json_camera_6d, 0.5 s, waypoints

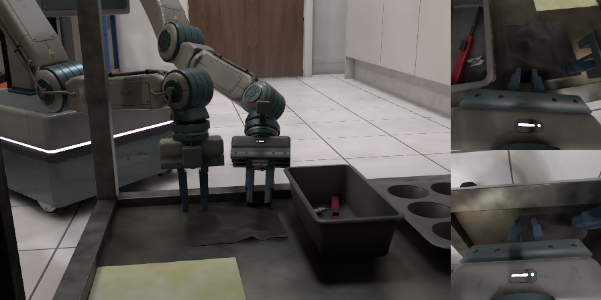R -56 98 901, 4 98 20, 99 -6 9, 22. L 61 90 909, -8 89 -45, -99 -1 15, 22. Camera 354, -3 -96 -27
{"right": {"position": [-0.056, 0.098, 0.901], "rotation": [-0.103, -0.193, 0.976, 0.994, -0.063, 0.092], "gripper": 0.022}, "left": {"position": [0.061, 0.090, 0.909], "rotation": [-0.130, -0.453, -0.882, -0.989, -0.008, 0.150], "gripper": 0.022}}

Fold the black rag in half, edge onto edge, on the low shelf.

{"right": {"position": [-0.051, 0.101, 0.903], "rotation": [-0.106, -0.193, 0.976, 0.994, -0.061, 0.096], "gripper": 0.016}, "left": {"position": [0.057, 0.093, 0.910], "rotation": [-0.141, -0.453, -0.880, -0.987, -0.009, 0.163], "gripper": 0.016}}
